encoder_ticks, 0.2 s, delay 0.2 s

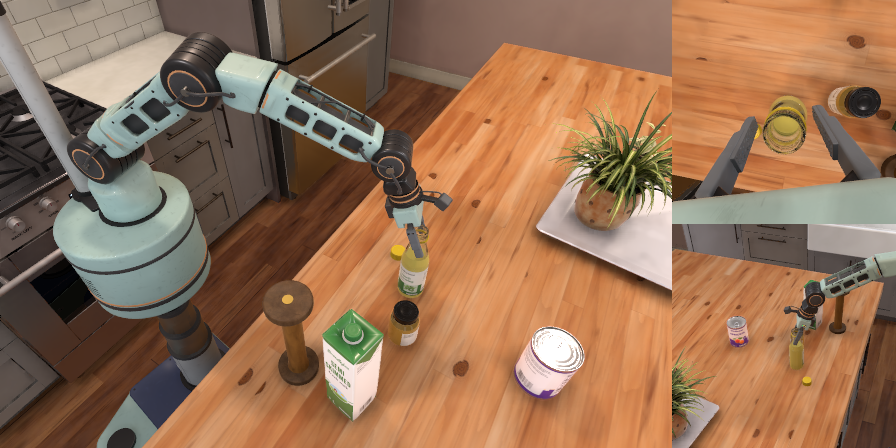R joints 71 48 10 69 -9 44 2, 347 -689 175, 16 -30 -94, -89 -46 0, 65. Torso joints 353. Camera -242 -965 858, 53 47 -71, 65 -76 -2
2857,2598,2161,2831,1943,2544,2076,65,353

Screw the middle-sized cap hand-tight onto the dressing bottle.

2858,2577,2162,2842,1946,2553,2075,65,353
